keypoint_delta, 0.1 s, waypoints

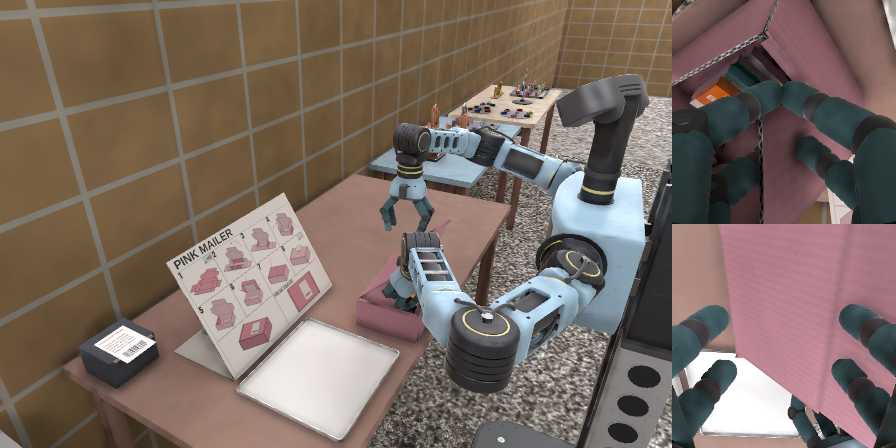R 166 550 1050, -2 100 -5, 90 0 -44, 61, tips 19 -38 131, 19 39 131, -19 38 131, -19 -38 131. L 151 669 912, -3 88 47, -88 20 -43, 0, tips 19 5 130, 19 -8 131, -19 -4 130, -19 15 130. Base. Camera 789, -1 46 89, 100 2 0

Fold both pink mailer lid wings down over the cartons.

R507507461508500509500502513t500500500i500500500m500500500r500500501 L501501501500500499500500499t500499500i500504498m500503498r500497500 B500501500
